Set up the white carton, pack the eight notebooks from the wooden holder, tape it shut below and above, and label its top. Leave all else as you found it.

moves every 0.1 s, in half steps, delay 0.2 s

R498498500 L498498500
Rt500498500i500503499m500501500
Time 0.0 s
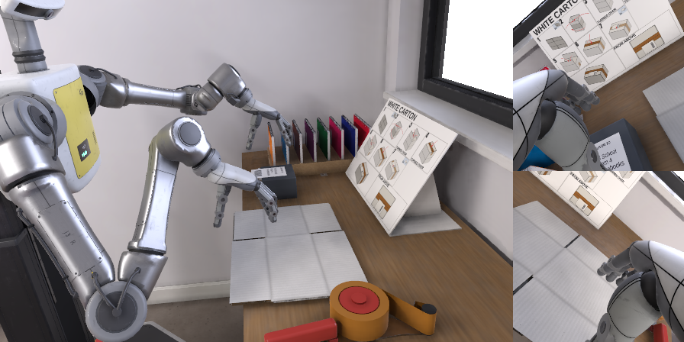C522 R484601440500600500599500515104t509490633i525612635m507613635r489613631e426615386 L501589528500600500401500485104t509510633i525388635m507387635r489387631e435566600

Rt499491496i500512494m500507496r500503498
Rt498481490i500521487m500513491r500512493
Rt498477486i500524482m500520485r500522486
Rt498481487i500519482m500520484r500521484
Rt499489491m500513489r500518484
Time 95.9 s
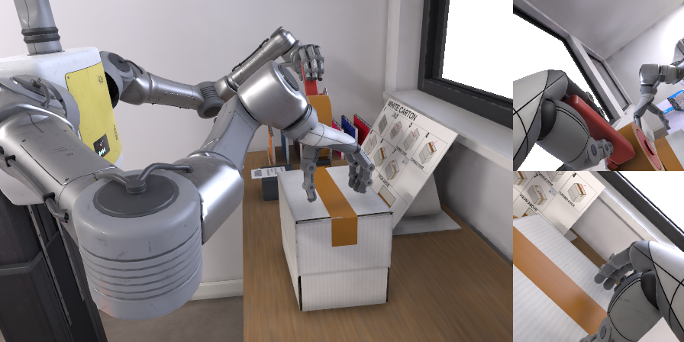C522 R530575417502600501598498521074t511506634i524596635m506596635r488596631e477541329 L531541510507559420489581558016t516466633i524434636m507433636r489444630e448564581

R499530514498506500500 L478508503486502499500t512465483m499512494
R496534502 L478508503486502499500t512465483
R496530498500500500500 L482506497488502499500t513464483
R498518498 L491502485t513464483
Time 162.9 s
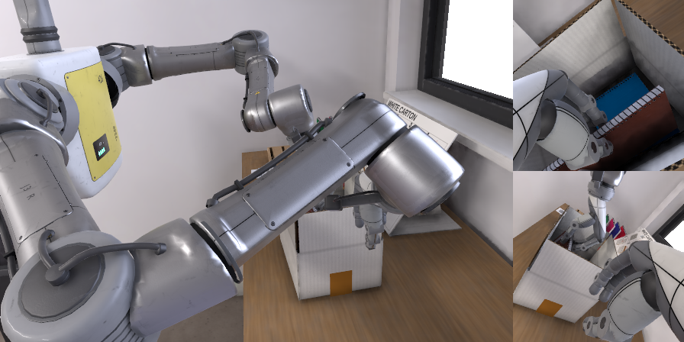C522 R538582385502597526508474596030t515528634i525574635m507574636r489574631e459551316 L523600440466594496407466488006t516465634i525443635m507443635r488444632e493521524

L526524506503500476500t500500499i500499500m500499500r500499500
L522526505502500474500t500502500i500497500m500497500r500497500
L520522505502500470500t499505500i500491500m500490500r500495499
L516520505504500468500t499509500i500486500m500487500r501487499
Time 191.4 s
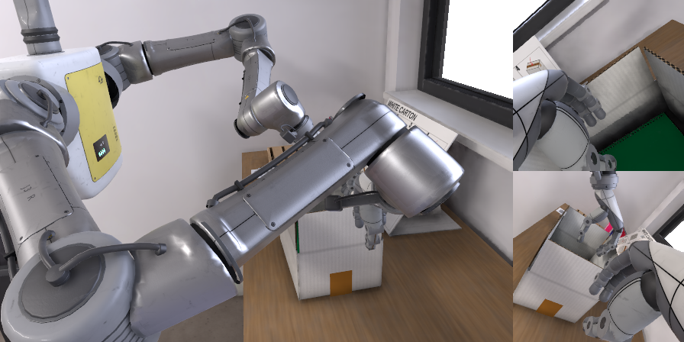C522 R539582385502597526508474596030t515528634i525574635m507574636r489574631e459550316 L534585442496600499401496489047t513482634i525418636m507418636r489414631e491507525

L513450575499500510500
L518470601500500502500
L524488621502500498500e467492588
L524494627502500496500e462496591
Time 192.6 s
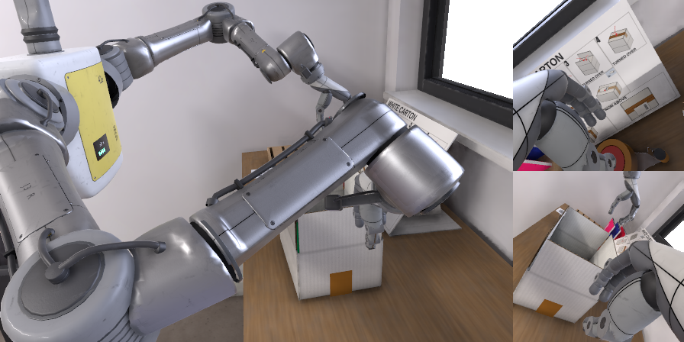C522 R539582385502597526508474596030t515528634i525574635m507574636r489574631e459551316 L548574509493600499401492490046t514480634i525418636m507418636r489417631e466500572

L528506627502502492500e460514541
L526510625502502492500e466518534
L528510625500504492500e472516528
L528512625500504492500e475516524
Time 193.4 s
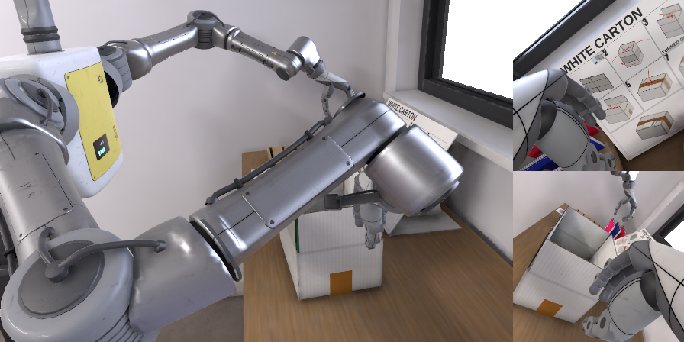C522 R539582385502597526508474596030t515528634i525574635m507574636r489574631e459551316 L561579562502600500400502495046t514480634i525418636m507418636r489417631e452505586

L517514611502502492500e506518500
L513516615
L505518610
L498516594
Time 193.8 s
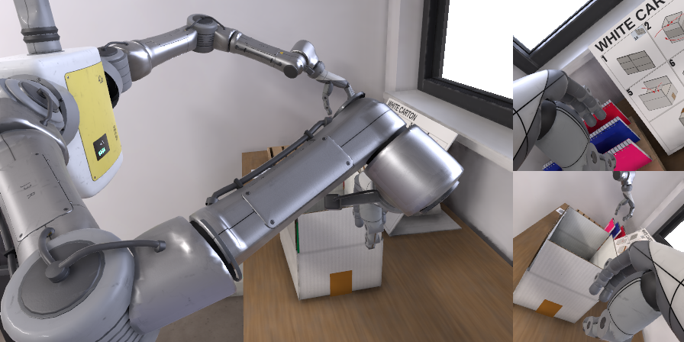C522 R539582385502597526508474596030t515528634i525574635m507574636r489574631e459551316 L566582586507600500400507496046t514480634i525418636m507418636r489417631e451508587

L493510557
L495502518
hold
hold
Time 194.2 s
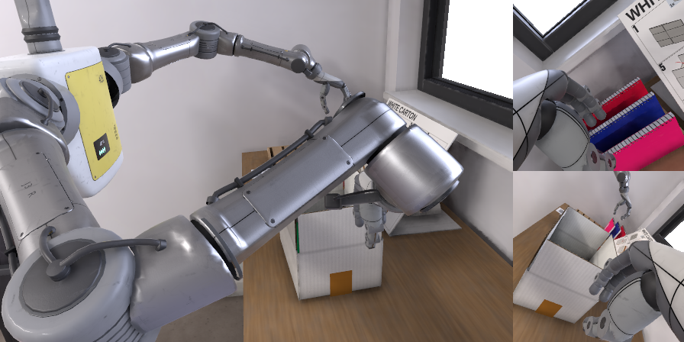C522 R539582386502597526508474596030t515528634i525574635m507574636r489574631e459551316 L566584599507600500400507496046t514480634i525418636m507418636r489417631e452512587

L498498496500500500500
hold
L496508500t500497500i500504500m500504500r500503500
L496524500t501496501i500506500m500506500r500505500
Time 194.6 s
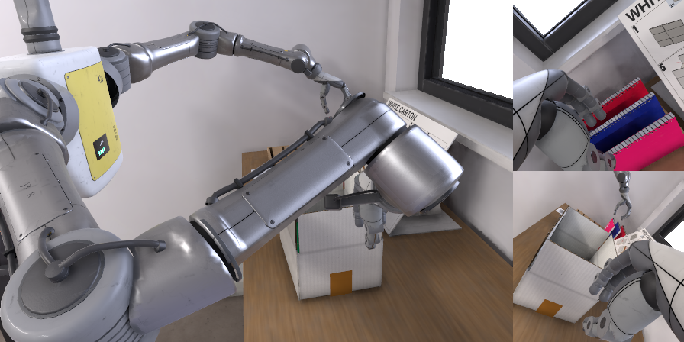C522 R539582385502597526508474596030t515528634i525574635m507574636r489574631e459551316 L566584599507600500400507496046t514480634i525418636m507419636r489417631e452512587

L498538498i500506500m500506500
L498542498t501496500i500506500m500506500r499504500
L498542498t501494500i500506500m500506500r499504500
L498536498t501494500i500506500m500506500r500504500
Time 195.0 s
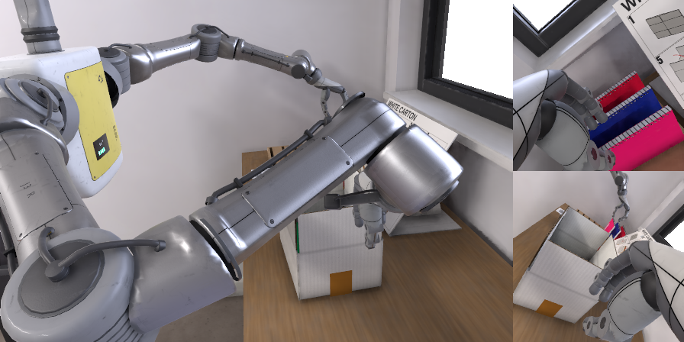C522 R539582385502597526508474596030t515528634i525574635m507574636r489574631e459551316 L566592599507600500400507496034t514476635i525425636m507426636r489422631e453516587

L498528498t501495500i500506500m500506500r500504500e515516489
L498520498t501495500i500506500m500506500r500504500
L500514498t501495500i500506500m500506500r500504500
L498512500t501495500i500506500m500506500r500504500
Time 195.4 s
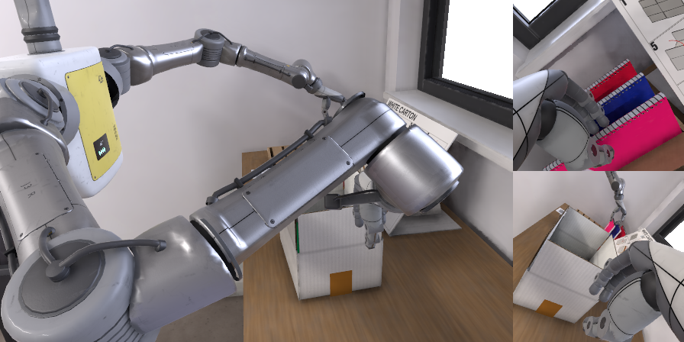C522 R539582386502597526508474596030t515528634i525574635m507574636r489574631e459551316 L566598599507600500400507496020t515469635i525433636m507433636r488428631e455519586

L500508500t501495500i500506500m500506500r500504500
L500506498t501495500i500506500m500506500r500504500
Lt501495500i500507500m500506500r500504500
L496502498t501494498i499504498m500502498r500506500
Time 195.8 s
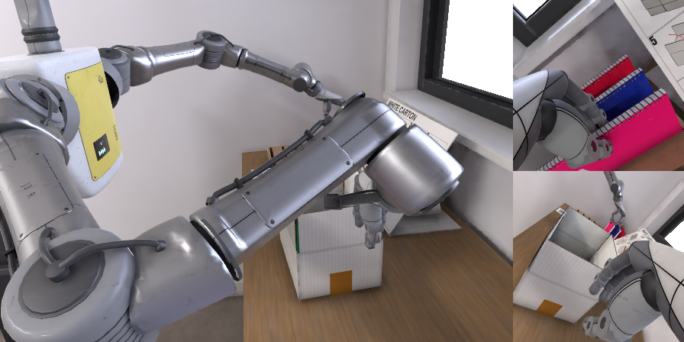C522 R539582385502597526508474596030t515528634i525574635m507574636r489574631e459551316 L567601599507600500400507496007t516464635i525440636m507440636r489433631e456521585

L496502498t502484494i498508496m499504497r500508500
L496504498t503475490i497512494m499506496r500510500
L498504498t503475490i497514494m499508496r500508500
L496504498t502475490i497515493m500509496r500504498
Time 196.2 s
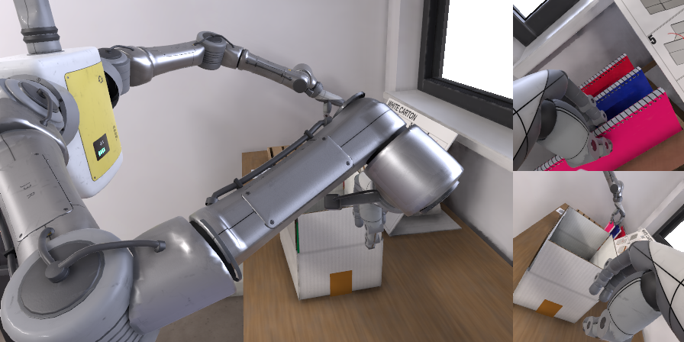C522 R539582385502597526508474596030t515528634i525574635m507574636r489574631e459551316 L567601599507600500400507496004t517462634i525441636m506441636r488441632e456521585

Lt502475490r500506497
Lt502475490i498514494
Lt502475490r501504498
Lt502475490r501505498
Lt502475490
L498496498t502475490r500505498
L498484498t502475490
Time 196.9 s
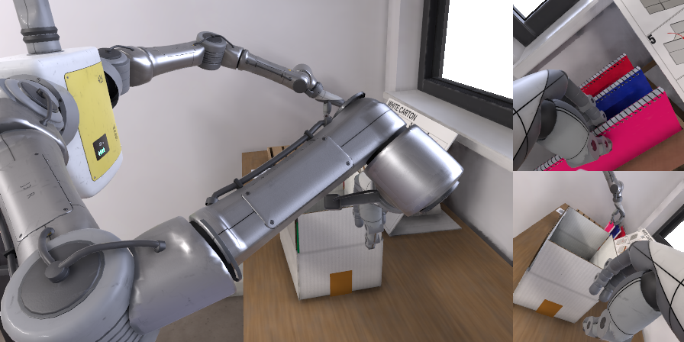C522 R538582385502597526508474596030t515528634i525574635m507574636r489574631e459551316 L566601599507600500400507496004t517462634i524442635m507441635r489441632e456521585

L498458498t502475490m499508496
L496426500t502475490
L493406488t502475490e490452503
L488404473t502475490
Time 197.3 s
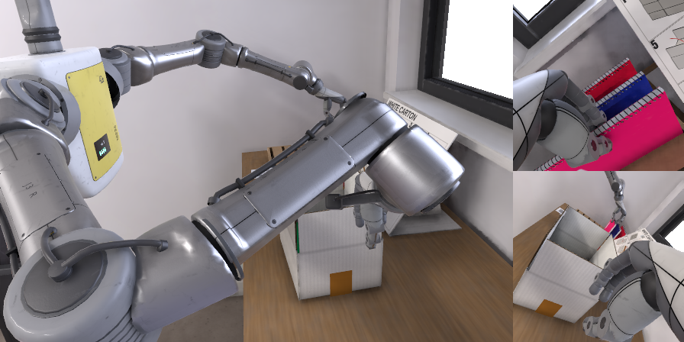C522 R539582386502597526508474596030t515528634i525574635m507574636r489574631e459551316 L567594599507600500400507496004t517462634i524442635m506441636r489441632e454518586

L487410447t501476491
L483418425t501475490
L478422411t501475490m500507497
L476426407t501475490
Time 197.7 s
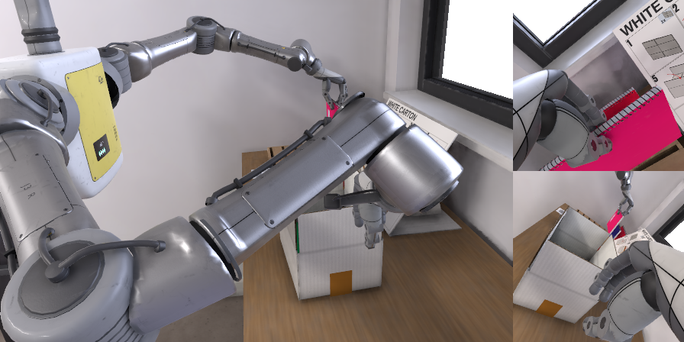C522 R539582385502597526508474596030t515528634i525574635m507574636r489574631e459551315 L564576589507600500400507496004t517462634i524441636m506442635r489442631e449506588

L476432401t501475490e490464497
L475440393498500502500t501475490e501464490
L473450385498498504500t501475490
L472460377t501476490
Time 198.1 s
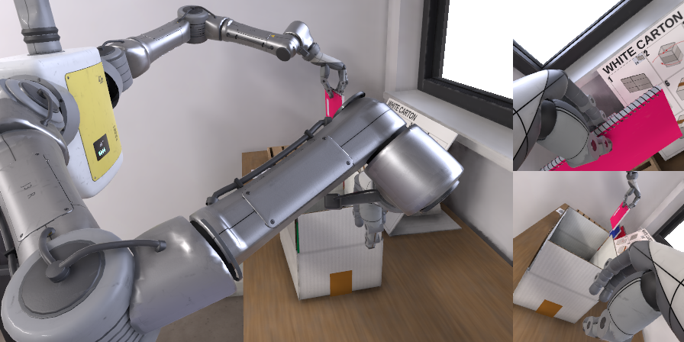C522 R539582385502597526508474596030t515528634i525574635m507574636r489574631e459551316 L560562569507600500400507495004t517462634i524441636m506442635r489442631e445498589

L472468371500498504500t501476490
L472474369500496506500t501476490e536480470
L472474367498496506500t501476491r500504498e544476461
L472474367t501476491e547476457
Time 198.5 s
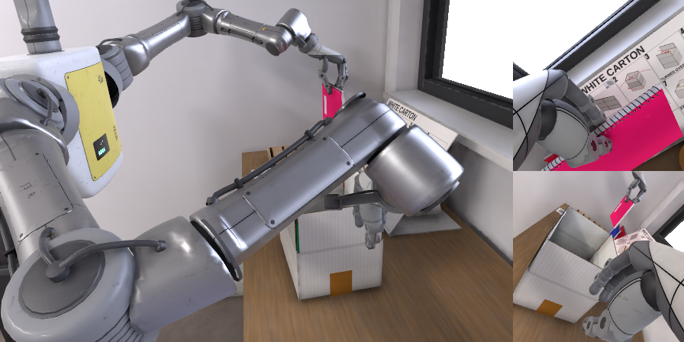C522 R539582385502597526508474596030t515528634i525574635m507574636r489574631e459551316 L554555543505600500400505493004t517462634i524441636m507442635r489442631e448493585

L472476369498498504500t501476491e551480453
L470478372498496506500t501476490e553478447
L468480372t500475490e554478441
L466482372500498500500t500476490e554480437
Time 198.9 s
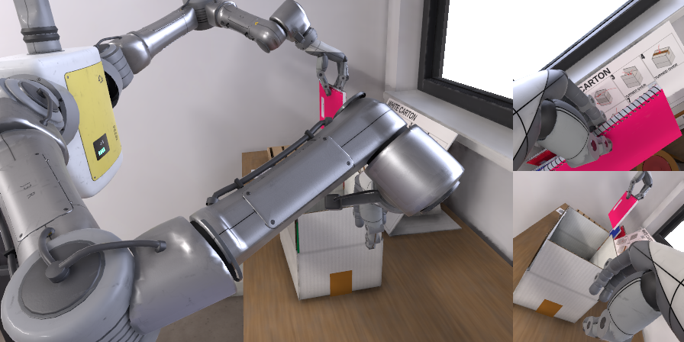C522 R539582385502597526508474596030t515528634i525574635m507574636r489574631e459551316 L547550512501600499401501490004t517462634i524441636m506442635r489443631e457488576

L464486372t500476490e554484433
L462490372500500496500t500476490e554486427
L462492372502500494500t500476491e555488420
L460494372502502492500t500476491e553488415
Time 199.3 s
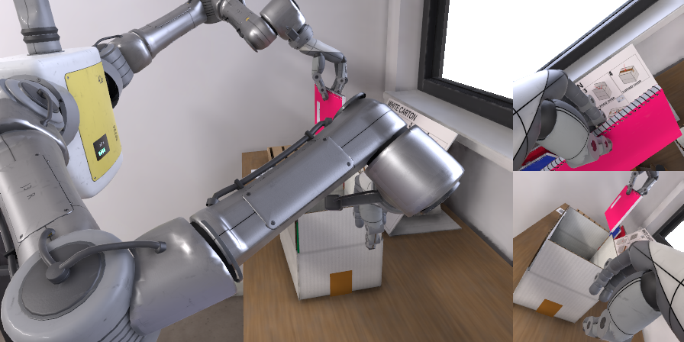C522 R539582385502597526508474596030t515528634i525574635m507574636r489574631e459551316 L541548488503600500401503489004t517462634i524441636m506442635r489443631e467484562

L460496374500502494500t500476491e548488409
L460496374500500494500t500476490e546490399
L460496374500500492500t500476490e541490391
L458496374500500492500t500476490e535492386
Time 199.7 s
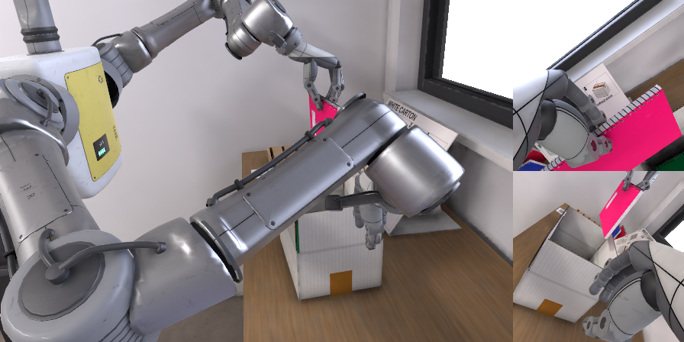C522 R539582385502597526508474596030t515528634i525574635m507574636r489574631e459551316 L534547461508600501401508489004t517462634i524441636m506442635r489443631e478481543

L466496402500500494500t500476490
L481498453t500476491
Lt500476491
Lt499476491i498514494
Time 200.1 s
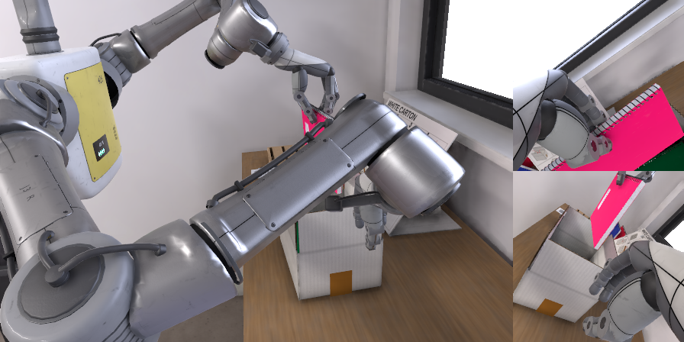C522 R539582385502597526508474596030t515528634i525574635m507574636r489574631e459551316 L527547440512599501401512489004t517462634i524441636m506442635r489443631e482479525

L498496506500502500500t499476490
Lt499476490
Lt499476490
L494518500498500508500t499476490
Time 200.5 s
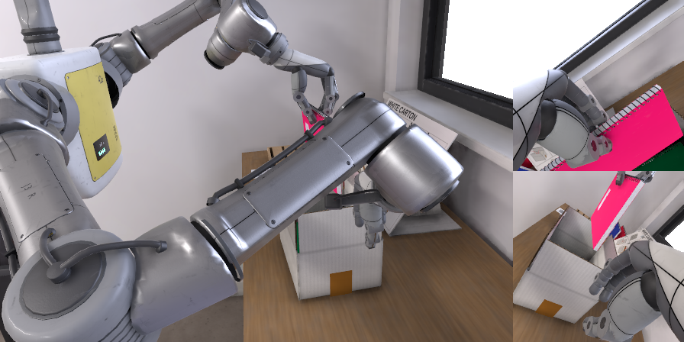C522 R539582385502597526508474596030t515528634i525574635m507574636r489574631e459551316 L528547441512599501401512490004t517462634i525441636m507442635r489443631e482479525

L492554502497498522500t499476490
L490582503496498532500t499476491
L490590503496498534500t499476491e524556495
L486588501496500532500t499476491r500504498e521554491
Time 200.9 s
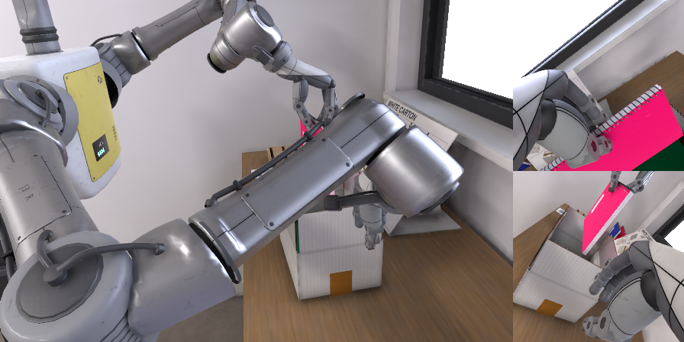C522 R538582385502597526508474596030t515528634i525574635m507574636r489574631e459551316 L526557441498600500401498489004t517462634i525441636m507442635r489443631e485486525

L486582499496500528500t499476490m500506497e518550493
L486578501496500526500t499476490
L486574501497500524500t499476490
L486572501497500522500t499476490
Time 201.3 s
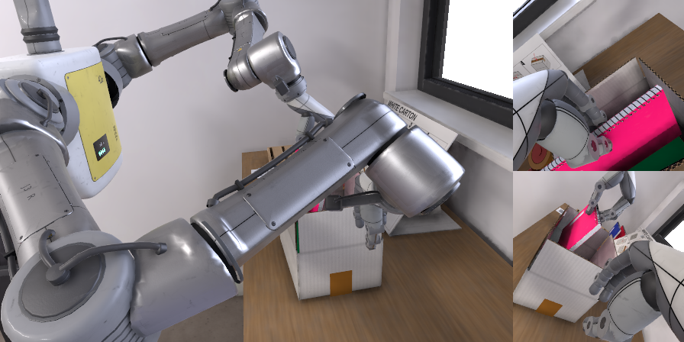C522 R539582385502597526508474596030t515528634i525574635m507574636r489574631e459551316 L523576440476597497404476489004t517462634i525442636m507442635r489443631e489496524

L488572501497500520500t499476490
L488556501497500516500t499476491
L494526502t499475491i498512495
L496504502t499475490
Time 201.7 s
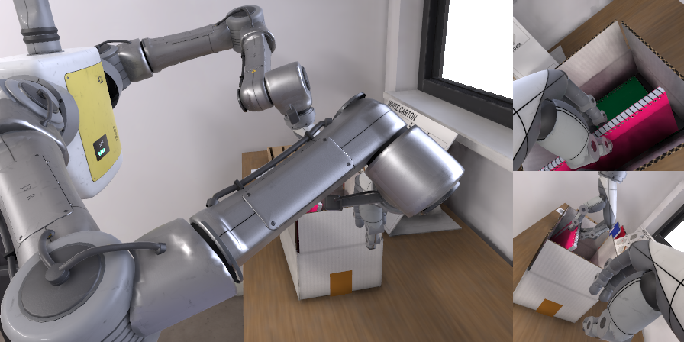C522 R539582385502597526508474596030t515528634i525574635m507574636r489574631e459551316 L520591440462592496408462490004t516463634i525442635m507442635r489443631e492507523

Lt499474490m499505498
Lt499474490
L504504504500498496500t499487496i498505498m500503499r500502499
L518512505501500488500t500501500i499500500m501500500r500501500
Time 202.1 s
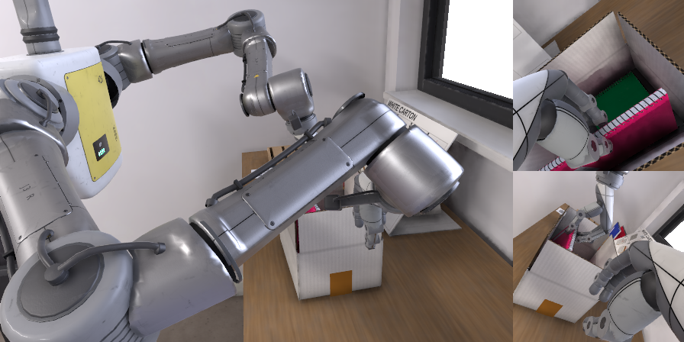C522 R538582385502597526508474596030t515528634i525574635m507574636r489574631e459551316 L520591440461592495408461490004t516463634i526443635m507442635r489443631e492508523

L528520506503500480500i500499500r500499500
L530526506503500476500m500499500e503512490
L530524506502500474500t500500499i501499500m500498500r500499500e503514490
L528524504502498472500i500499500r500499500
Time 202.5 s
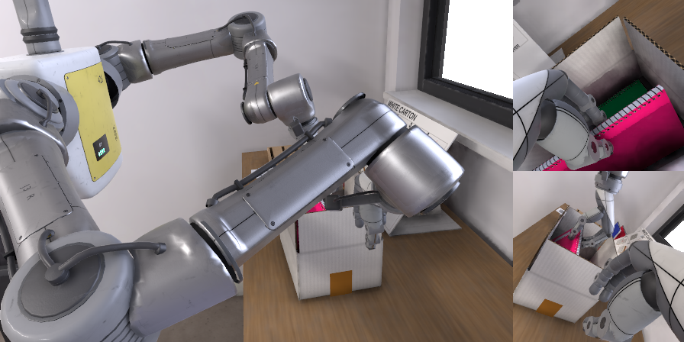C522 R539582385502597526508474596030t515528634i525574635m507574636r489574631e459551316 L526595441473596497404472489008t516465635i525441635m507441635r488441631e492509522

L522524505504498468500t499504500i500495500m500495500r500495499
L516520505504500466500t499506500i500489499m500490500r500493499
L510514503504500464500t499509500i500485499m499488500r500487499
L506512502504500462500t498512499i499483498m499488500r501483499
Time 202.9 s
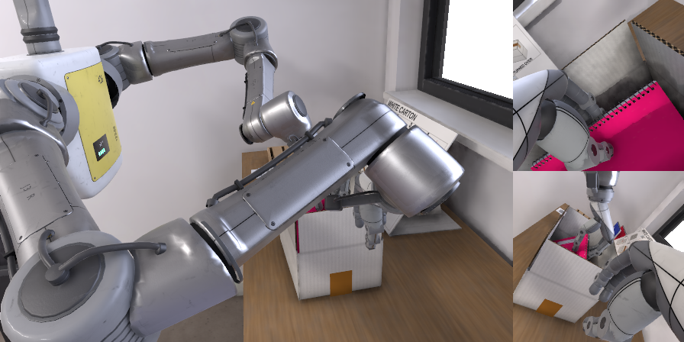C522 R539582385502597526508474596030t515528634i525574635m507574636r489574631e459551316 L533600442494600499401494488019t515470634i526434635m507435635r488435631e493514521

L502484502t498511500i499488500m499489500r501485499e501500490
L498434502498500504500t499506500i499494501m500491500r501484499e495450508
L496398504497500524500t500501500i500499501r500492500e489422515
L495392508496500532500t500498500r499501501e483418523
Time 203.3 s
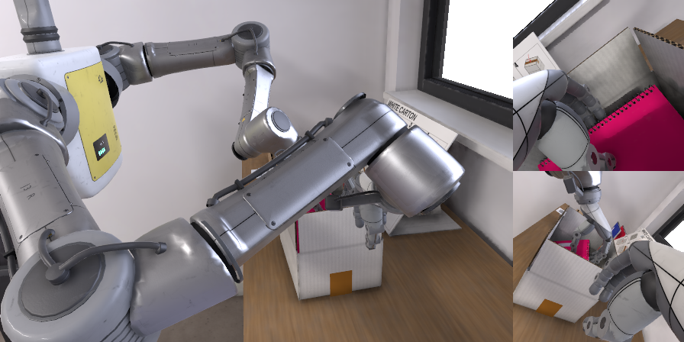C522 R539582385502597526508474596030t515528634i525574635m507574636r489574631e459550316 L535596442508600501401508488047t513482634i525417635m506420635r489415630e493512521

L501402524496500528500r499506501
L509420550497500518500r500505501
L519442581499500510500
L529464608
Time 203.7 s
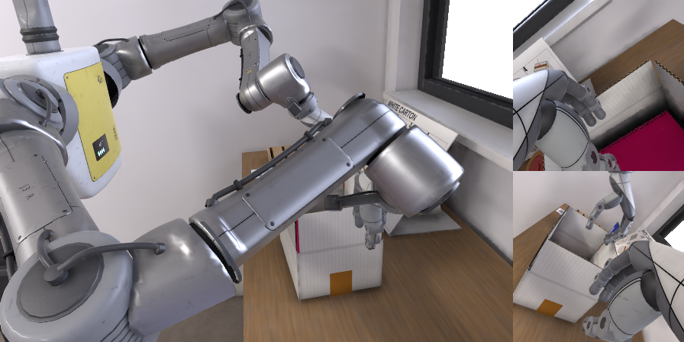C522 R539582385502597526508474596030t515528634i525574635m507574636r489574631e459551316 L534577447489599498401489488046t513481634i525418635m507418635r489417631e489498528

L536478624500500498500e467490586
L536484630502500496500e461494589
L536484630502500496500e459498583
L536486630502500496500e459502577
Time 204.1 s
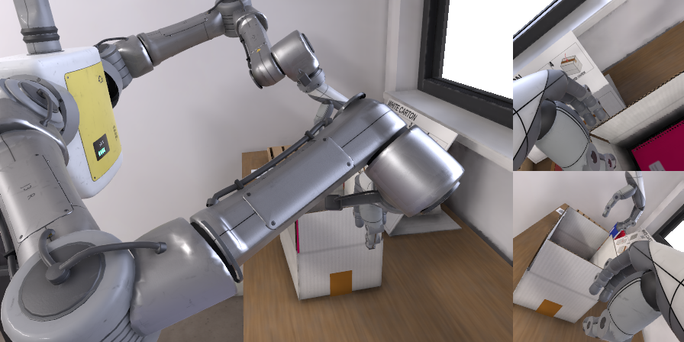C522 R539582385502597526508474596030t515528634i525574635m507574636r489574631e459551316 L542571471489599498401489489046t513480634i525418635m507418635r489417631e481494547

L538486630e458504571
L536486630500500496500e458506565
L534490632500500496500e458510561
L532490632502500494500e457508555
